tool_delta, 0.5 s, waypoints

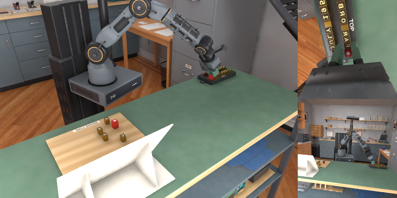R 328 524 1139, 41 86 29, 58 0 -81, 25. Base. Camera 1442, -1 51 86, 100 2 0

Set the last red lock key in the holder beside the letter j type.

R498502465500500500500 B500500500
